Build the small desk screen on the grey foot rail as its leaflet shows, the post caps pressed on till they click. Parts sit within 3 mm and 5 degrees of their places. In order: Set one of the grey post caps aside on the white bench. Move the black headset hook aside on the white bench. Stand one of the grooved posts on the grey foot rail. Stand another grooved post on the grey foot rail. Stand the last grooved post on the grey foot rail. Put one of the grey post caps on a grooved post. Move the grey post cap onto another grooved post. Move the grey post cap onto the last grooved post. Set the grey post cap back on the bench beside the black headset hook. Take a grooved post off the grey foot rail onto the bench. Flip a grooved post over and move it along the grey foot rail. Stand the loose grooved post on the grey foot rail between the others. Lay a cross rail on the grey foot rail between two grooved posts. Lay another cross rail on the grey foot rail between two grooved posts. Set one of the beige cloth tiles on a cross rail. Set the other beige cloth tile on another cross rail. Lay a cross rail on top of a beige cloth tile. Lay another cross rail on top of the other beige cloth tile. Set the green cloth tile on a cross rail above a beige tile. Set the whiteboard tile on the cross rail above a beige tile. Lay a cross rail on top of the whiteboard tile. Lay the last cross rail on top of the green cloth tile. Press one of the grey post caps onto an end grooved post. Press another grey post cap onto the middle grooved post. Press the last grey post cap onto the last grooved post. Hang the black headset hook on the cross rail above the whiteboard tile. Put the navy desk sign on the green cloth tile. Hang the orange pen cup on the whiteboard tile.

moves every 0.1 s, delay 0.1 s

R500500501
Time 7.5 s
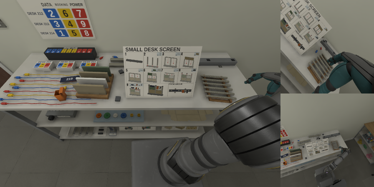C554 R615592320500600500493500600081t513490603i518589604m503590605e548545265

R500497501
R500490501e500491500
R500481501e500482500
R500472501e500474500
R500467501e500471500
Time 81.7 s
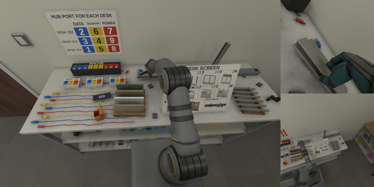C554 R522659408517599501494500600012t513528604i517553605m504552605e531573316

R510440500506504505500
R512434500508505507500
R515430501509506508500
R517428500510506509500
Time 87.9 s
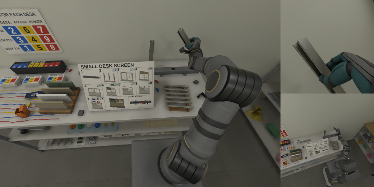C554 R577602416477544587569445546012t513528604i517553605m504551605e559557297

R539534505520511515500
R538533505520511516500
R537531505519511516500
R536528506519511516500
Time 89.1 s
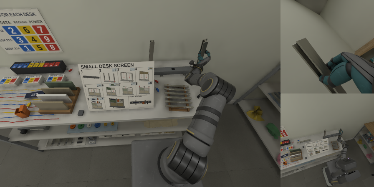C554 R605618421499486599596472497012t513528604i517553605m504551605e573587315

hold
hold
hold
R499508500500499501500
R499515500
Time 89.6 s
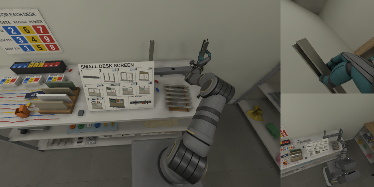C554 R606618422499485599596473496012t513528604i517553605m504551605e573587316

R499519500500498501500
R499516500500499501500
R500511500497499503500
R500505500495500505500
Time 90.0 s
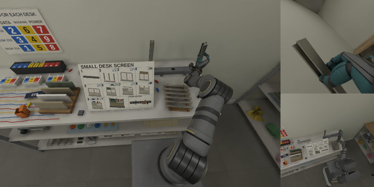C554 R605624422498486599597474498012t513528604i517553605m504551605e573590316

R502501502493500506500
R504498504493500506500
R506497507493500506500
R508496508493500506500
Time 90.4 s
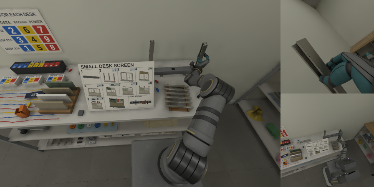C554 R606624423499493600598480500012t512528604i517553605m504552605e573587315

R508496509493500507500
R508496509493500507500
R508496509493500506500t504518493i500485494m500490495
R509495509493500506500
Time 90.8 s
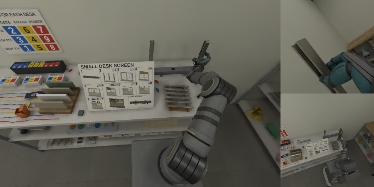C554 R609624425499499600599487501012t512528604i517552605m504552605e573586315

R509496509493500506500
R509497509493500506500
R508498509493500506500
R508498509493500506500
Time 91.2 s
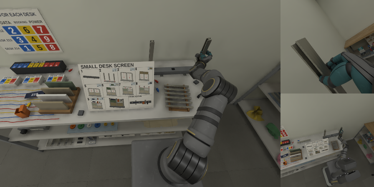C554 R612623429499507600600494501012t512527604i518552605m504551605e573585315

R508498509493500506500
R508498509493500506500
R508498509493500506500
R508499509494500505500
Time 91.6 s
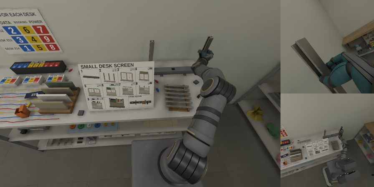C554 R614623431498515599600500502012t512527604i518552605m504551605e572586315

R506501507497500503500
R503503504501500500500
R501503502502500498500
hold
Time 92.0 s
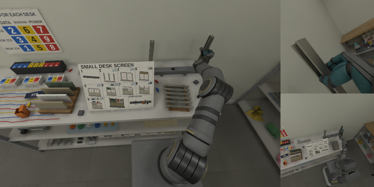C554 R616624433498516599600502502012t513527604i518552605m504551605e572588316

R500500500
hold
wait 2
R500504500500501501500
R501508500
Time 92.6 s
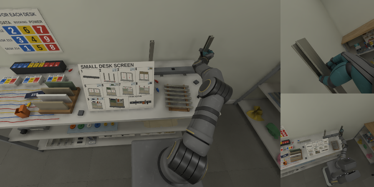C554 R616624433498516599600501502012t513527604i518552605m504551605e572589317

R501511500500502502500
R501511500
R500510500
R500509500
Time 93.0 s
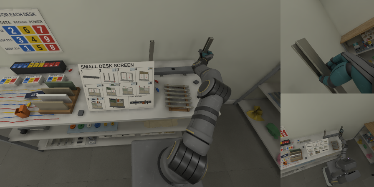C554 R616627433500516599600502500012t513527604i518552605m504551605e572590317

R499506500
hold
hold
R500501500
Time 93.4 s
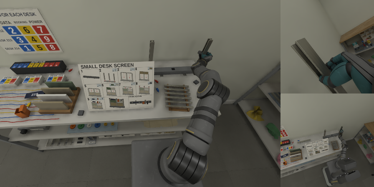C554 R616629434500516599600502500012t513527604i518552605m504551605e572592318

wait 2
Rt502509498i500493498m500495498
Rt499500500i500499500m500499500
Rt500499500i500501500m500501500
Rt500498500i500502500m500501500
Rt500499500i500503500m500502500
Rt500498500i500504500m500503500
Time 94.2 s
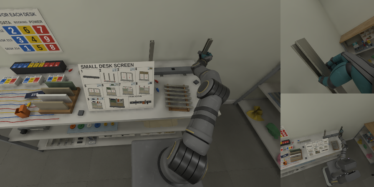C554 R616629434500516599600502500016t513524604i518554605m504553605e572592318

Rt500491500i500510500m500511499
Rt500487500i499512500m500513499
Rt500490500i499508500m500513499
Rt500495500m500505500
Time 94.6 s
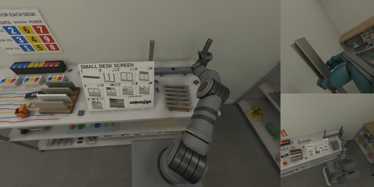C554 R616629433500516599600503500035t513516604i518564605m504563605e572592318

hold
hold
R500499493
R500497481
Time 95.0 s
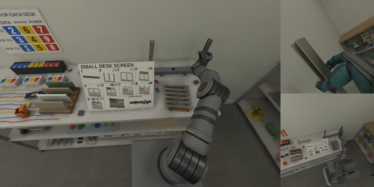C554 R616629433500516599600503500040t513513604i517565605m504566605e572592318

R500493470500500499500t500498500i500502500m500501500
R501489464498499498500
R502482469495498495500
R505472480491497490500
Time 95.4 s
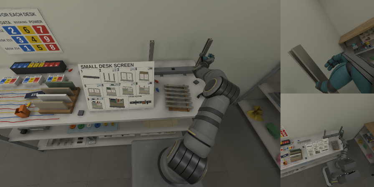C554 R616627425500516599600501500043t513512604i517567605m504567605e574585313

R507462490487496486500
R507453497484496482500
R504446499483495481500
R500442499483494481500
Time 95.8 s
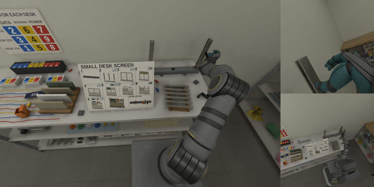C554 R618615422499532595599484506043t513511604i517567605m504567605e571573308

R496441498483492481500
R491442497482491481500
R486446497482489482500
R481452498483487483500
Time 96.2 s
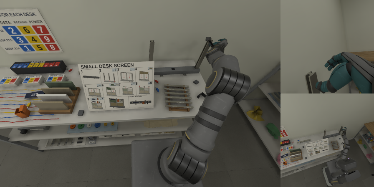C554 R616598421500549587593467519043t513511604i517567605m504567605e563564305

R476462499483486485500
R473473501484484486500
R472482502485485488500
R475491502487486490500
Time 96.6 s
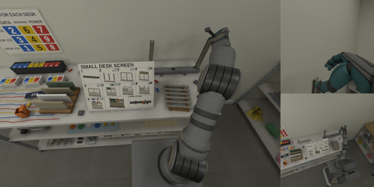C554 R609588420495564577582458539044t513511604i517567605m504567605e554561304

R481497502490489492500
hold
R494501501
hold
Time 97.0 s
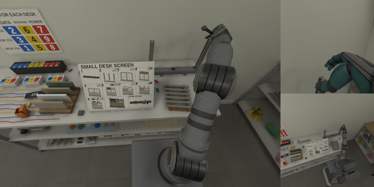C554 R604588420493570571575457550044t513511604i517567605m504567605e553560304

hold
hold
hold
B500501500
B501506500
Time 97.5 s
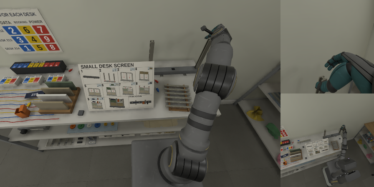C554 R603588421493571571575457551044t513511604i517567605m504567605e552560304

B502513500
B503521500
B503527500
R499499500 B504534500
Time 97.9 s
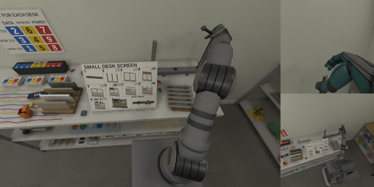C554 R603588421493571571575457551044t513511604i517567605m504567605e552560304

B505540501
B507547501
B507552500
B508557500
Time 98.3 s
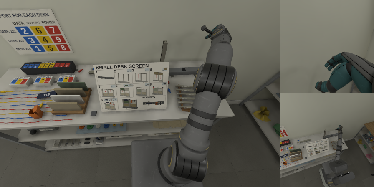C554 R603588420493571571575457551044t513511604i517567605m504567605e552560304

B508562501
B509566501
B509569500
B510572500
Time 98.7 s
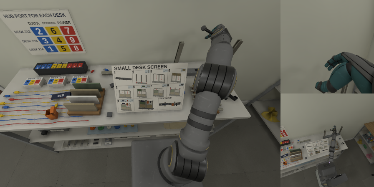C554 R603588421493571571575457551044t513511604i517567605m504567605e556560304

B510574501
B510575501
B510576501
B510576500
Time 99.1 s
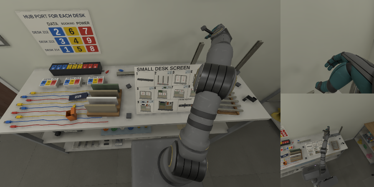C554 R603588421493571571575457551044t513511604i517567605m504567605e552560304

B510575500
B510573501
B509571501
B509568501
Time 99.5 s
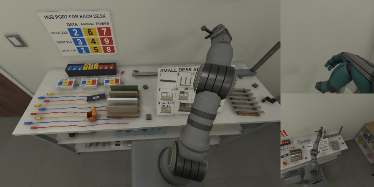C554 R603588420493571571575457551044t513511604i517567605m504567605e553560304

B509565500
B508561500
B507557500
B507551501
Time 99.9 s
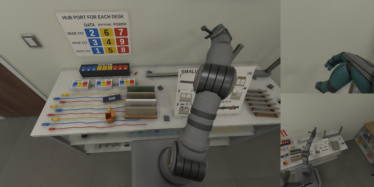C554 R603588420493571570575457551044t513511604i517567605m504567605e556560304

B506546501
B505539500
B504533500
B504526500
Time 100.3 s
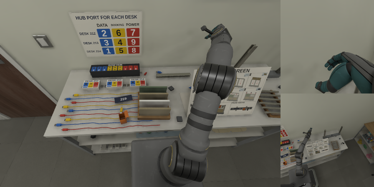C554 R604588420493571571575457551044t513511604i517567605m504567605e553560304

B503520500
B502512500
hold
hold
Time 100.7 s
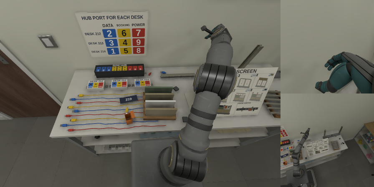C554 R604588420493571571575457551044t513511604i517567605m504567605e553560304

hold
hold
hold
R500504502497497498500
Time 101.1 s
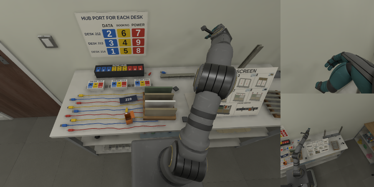C554 R603588420493571571575457551044t513511604i517567605m504567605e553560304

R498509504493493495500
R490516506489488493500
R481523508486485491500
R474530508485483491500
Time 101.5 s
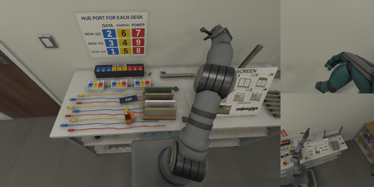C554 R601592422491577563566457561044t513511604i517567605m504567605e554562305

R469536509484482491500
R467542508484481491500
R466547507484481491500
R466552505484481491500
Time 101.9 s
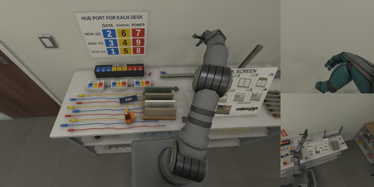C554 R591605424489588547549464579044t513511604i517567605m504567605e554565309

R467555504484481491500
R468558502484481491500
R468561500484480491500
R470564497484481491500
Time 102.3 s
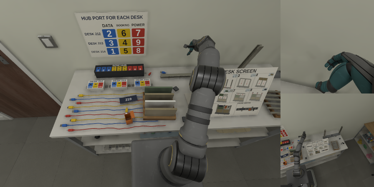C554 R581622424490595529528474593044t513511604i517567605m504567605e554570313

R470566495484481492500
R472568491484481492500
R474567489484482492500
R477561488486484493500
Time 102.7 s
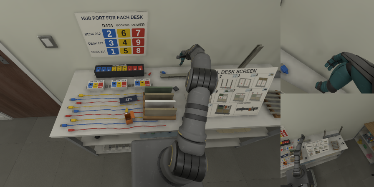C554 R572643421495599511507489599044t513511604i517567605m504567605e554577318

R482551489488487494500
R488534492492491496500
hold
hold
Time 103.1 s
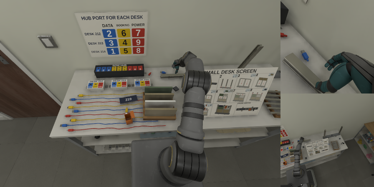C554 R568656418500600500495500600044t513511604i517567605m504567605e553582321

hold
hold
hold
R501510499
R501521499
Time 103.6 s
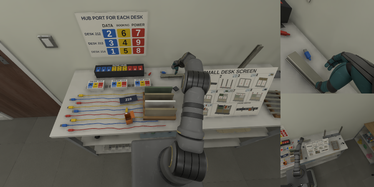C554 R568657418500600500494500600044t513511604i517567605m504567605e553582321

R501529499500500501500
R501529499
R501525499
R500520500
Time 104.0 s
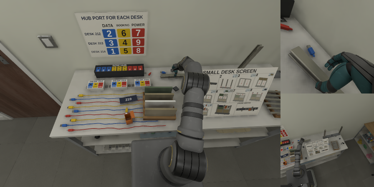C554 R568666418500600500494500600044t513511604i517567605m504567605e555587323

R500513500
R500507500
hold
Rt500503500i500497500m500498500
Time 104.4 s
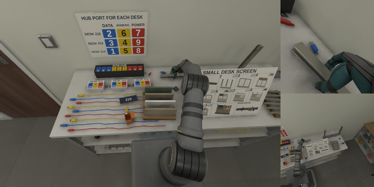C554 R568669418499600500494500600044t513511604i517567605m504567605e555588323

Rt500506500i500495500m500496500
hold
Rt500505500i500496500m500496500
Rt500504500i500496500m500496500
